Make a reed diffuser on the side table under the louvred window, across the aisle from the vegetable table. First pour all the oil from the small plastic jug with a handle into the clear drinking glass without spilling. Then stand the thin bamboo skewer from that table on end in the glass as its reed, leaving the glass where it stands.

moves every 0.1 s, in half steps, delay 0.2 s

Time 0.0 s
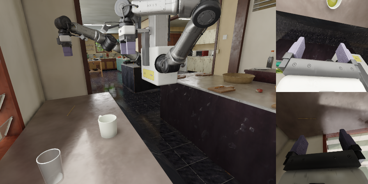C517 R395505474500600500535500406094e447485531 L491505420500600500465500594094e571466406

hold
B500500502
B500500508
B501500518
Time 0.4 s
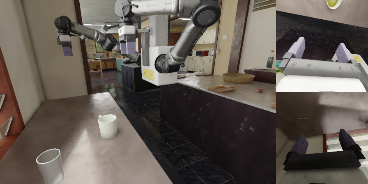C517 R395505474500600500535500406094e447485531 L491505420500600500465500594094e571466406

B502500527
B502500536
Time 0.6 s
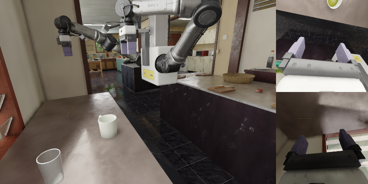C517 R396505471500600500537500407094e447485529 L493505419500600500463500593094e573466406

B502500544
B503500552
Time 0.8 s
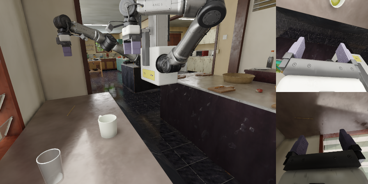C517 R399505464500600500542500409094e447485524 L498505417500600500458500591094e579466408

B504500559
B504499566
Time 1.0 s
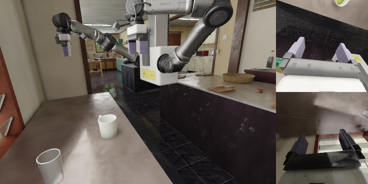C517 R404505453500600500548500412094e448485517 L506505414500600500452500588094e588466411

B504499571
B504499576
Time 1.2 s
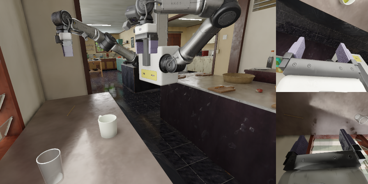C517 R411505441500600500556500417094e449485509 L517505411500600500444500583094e598466415

B505499580
B505498584
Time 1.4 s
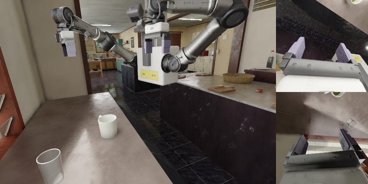C517 R421505427500600500564500424094e451485499 L529505409500600500436500577094e610466422

B505498586
B505498587
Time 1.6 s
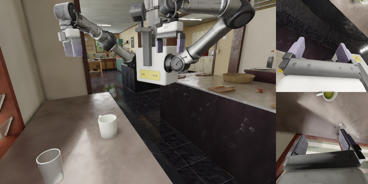C517 R437505410500600500575500434094e455485488 L547505408500600500425500566094e622466431

B505498587
B504497587
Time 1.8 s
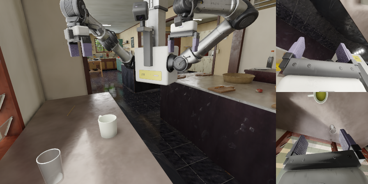C517 R448505401500600500581500441094e461485477 L558505409500600500419500559094e633466441

B504497585
B504497581
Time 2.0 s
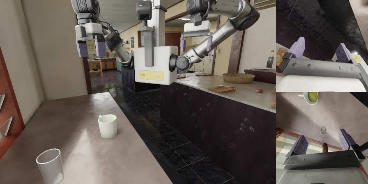C517 R469505388500600500589500455094e467485468 L576505413500600500411500545094e643466454

B503496578
B503496574
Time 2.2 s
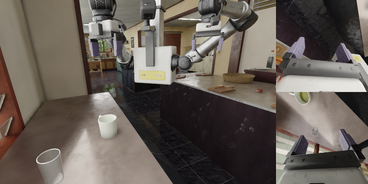C517 R481505382500600500593500463094e474485460 L586505417500600500407500537094e650466466

B503497568
B502498562
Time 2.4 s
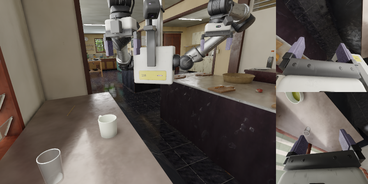C517 R496505377500600500596500473094e481485453 L597505423500600500404500527094e656466479

B501498555
B501498547
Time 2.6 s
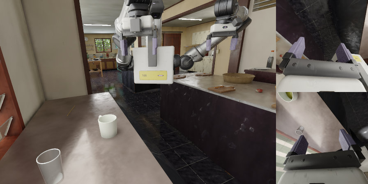C517 R510505374500600500598500482094e488485448 L606505429500600500402500518094e659466490

B501498539
B501498531
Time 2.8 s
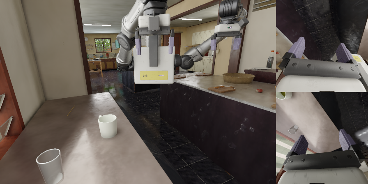C517 R521505373500600500599500489094e494485445 L613505434500600500401500511094e662466499

B501499522
B501499513
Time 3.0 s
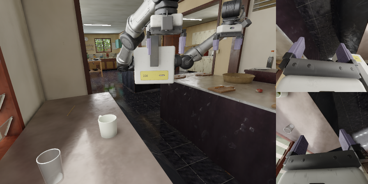C517 R529505372500600500600500495094e498485443 L617505438500600500400500505094e663466505

hold
hold
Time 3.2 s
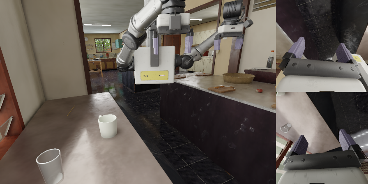C517 R532505372500600500600500496094e499485442 L619505439500600500400500504094e663466508

hold
hold
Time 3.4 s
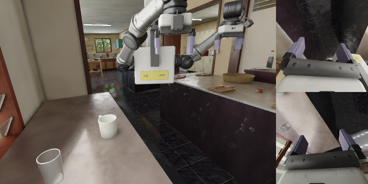C517 R531505372500600500600500496094e499485442 L618505440500600500400500504094e663466508

hold
R492506503502504499460
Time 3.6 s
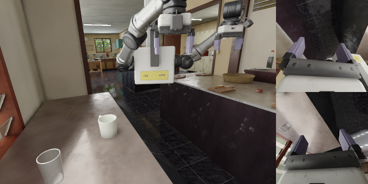C517 R531505372500600500600500496094e499485442 L618505439500600500400500504094e663466508

R484512512502510496460
R470522524501520492460
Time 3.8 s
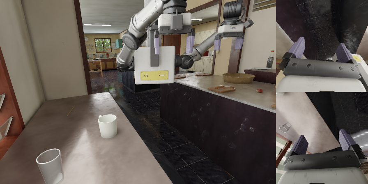C517 R531506372500600501600500494094e498484442 L619505439500600500400500504094e663466508

R461530535504526488500
R451538542505532487464
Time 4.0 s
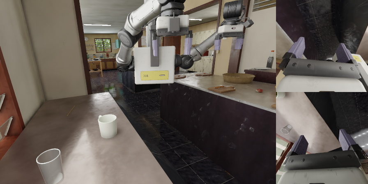C517 R527509375503600501599497486082e488478443 L618505439500600500400500504094e663466508

R446542545506536484500
R443546548507536483500
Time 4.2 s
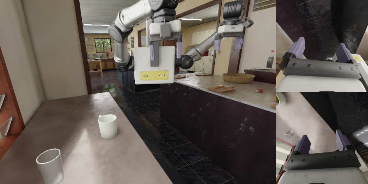C517 R524512378507600502597493478068e475472445 L618505439500600500400500504094e663466508

R441546549507536483500e384492523
R441546549508538484500e391500526
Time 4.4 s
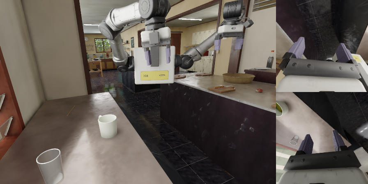C517 R518516383514599502593488465050e463470448 L618505439500600500400500504094e663466508

R444546549507538485500
R443546548507538485500e402510531
